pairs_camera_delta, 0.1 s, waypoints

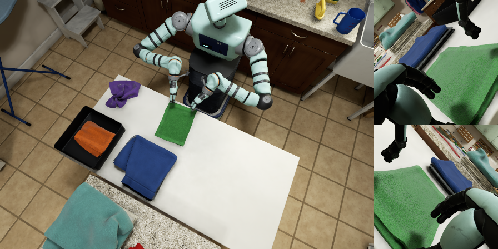R -75 -161 1289, 0 55 83, -20 82 -54, 48, tips 12 9 104, 18 69 105, 4 70 105. L 53 -111 1270, -18 47 86, 65 -60 46, 48, tips 12 -9 104, 17 -70 105, 4 -70 106. Base. Camera 2014, 1 -37 -93

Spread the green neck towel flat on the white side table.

R: position x=+3 y=+11 z=+15 rotation rx=-0.4 ry=-0.4 rz=-0.4 grip=+6 thumb thumb_x=+0 thumb_y=-3 thumb_z=+0 index index_x=+0 index_y=+2 index_z=+0 middle middle_x=+0 middle_y=+2 middle_z=+0 | L: position x=+4 y=+9 z=+16 rotation rx=-0.5 ry=-0.2 rz=+0.3 grip=+6 thumb thumb_x=+0 thumb_y=+3 thumb_z=+0 index index_x=+0 index_y=-3 index_z=+0 middle middle_x=+0 middle_y=-2 middle_z=+0 | base forward=-1 left=+0 turn_left=+0.0
